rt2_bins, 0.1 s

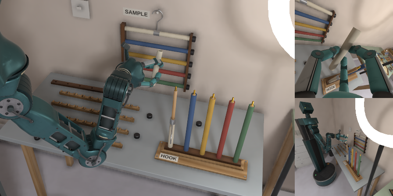R 538 157 1089, 88 39 -27, 41 -91 5, 25, tips 0 -20 155, 18 10 154, -18 11 154. Base. Camera 220 -746 1759, 23 73 -64, 96 -29 2

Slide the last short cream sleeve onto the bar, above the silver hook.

0 135 114 137 134 117 124 238 128 128 128 128 128 128 128 128 128 128 128 128
